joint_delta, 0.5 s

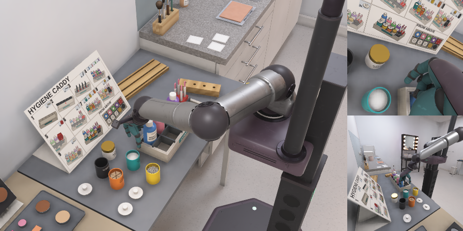R joints -77 75 -62 106 77 32 9, 493 192 139, -14 8 -99, 87 -47 -16, 42, tips 15 8 124, 15 86 126, 6 44 74, -10 40 66, -21 39 60. Torso joints 817. Base. Camera -170 1067 1357, 35 -61 -71, -87 -49 0

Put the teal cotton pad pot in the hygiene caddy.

R443587503475505458613499t500500500i500501500m500500500r500500500l500500500 B500500500
